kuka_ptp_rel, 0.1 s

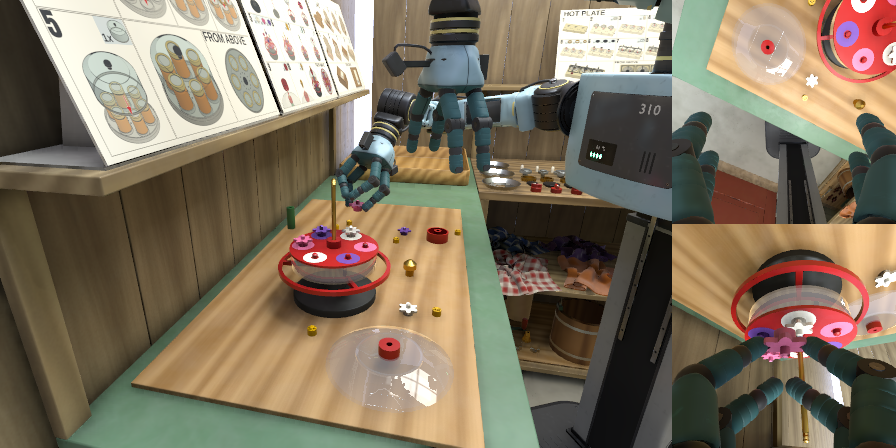R joints 72 58 -66 109 -107 60 105, 573 -166 179, 54 39 -75, -57 82 1, 27, tips 19 -20 131, 19 22 131, -19 9 127, -19 -8 127. L joints 123 17 -105 68 -59 98 -41, 517 77 316, 0 0 -100, 0 -100 0, 112, tips 19 66 131, 19 -66 131, -19 -66 131, -19 66 131. Torso joints 649. Base. Camera 795 584 427, -22 -91 -36, -97 24 -1

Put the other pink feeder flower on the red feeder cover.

R: PTP_REL {A1 0.13, A2 -3.34, A3 -0.59, A4 -1.74, A5 -1.15, A6 0.21, A7 0.42}
R: GRIP(11.6)
